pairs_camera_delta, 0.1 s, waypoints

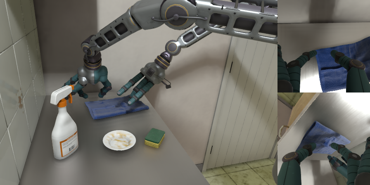R -23 31 1176, -59 77 25, -33 5 -94, 60, tips 0 -46 232, 37 164 207, 0 42 235, -37 164 206. L -261 11 1180, -16 63 76, 97 -5 25, 57, tips 0 44 232, 37 -164 207, 0 -41 235, -37 -164 207. Camera 553, 5 -92 -39

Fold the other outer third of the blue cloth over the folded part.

R: position x=-9 y=-21 z=+19 rotation rx=-0.2 ry=+0.1 rz=-0.1 grip=-1 thumb thumb_x=+0 thumb_y=+0 thumb_z=+0 index index_x=+0 index_y=+0 index_z=+0 middle middle_x=+0 middle_y=+0 middle_z=+0 ring ring_x=+0 ring_y=+0 ring_z=+0 | L: position x=+0 y=+0 z=+0 rotation rx=-0.1 ry=-0.1 rz=+0.4 thumb thumb_x=+0 thumb_y=+1 thumb_z=+0 index index_x=+0 index_y=-1 index_z=-1 middle middle_x=+0 middle_y=+0 middle_z=+0 ring ring_x=+0 ring_y=+1 ring_z=+0
